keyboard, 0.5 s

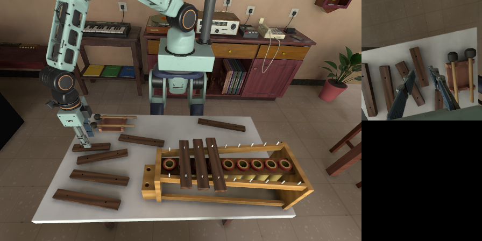R -350 574 451, -1 100 2, -10 -2 100, 45. Base. Camera 1376, 4 71 71, 100 -5 0

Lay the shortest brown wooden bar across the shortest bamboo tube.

> a1 f24 s6
